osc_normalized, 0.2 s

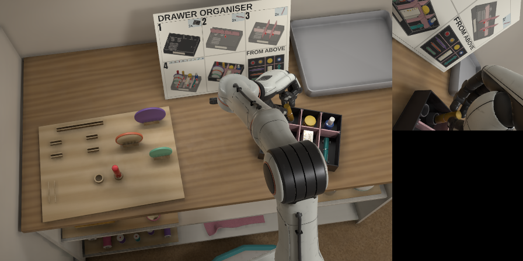R 560 -258 96, -42 -41 -81, 70 -71 0, 9, tips 23 54 173, 31 84 174, 6 84 175, -14 57 94, -30 56 85. Base. Camera 55 246 1391, 38 -15 -91, -39 -92 -1

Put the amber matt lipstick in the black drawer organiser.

[0.019, 0.017, -0.014, 0.000, 0.000, 0.000, 1.00, 0.000, 0.000, 0.000, 0.000, 0.000, 0.000, 0.000, 0.000, 0.000, 0.000, 0.000, 0.000, 0.000, 0.000, 0.000, 0.000, 0.000, 0.000]
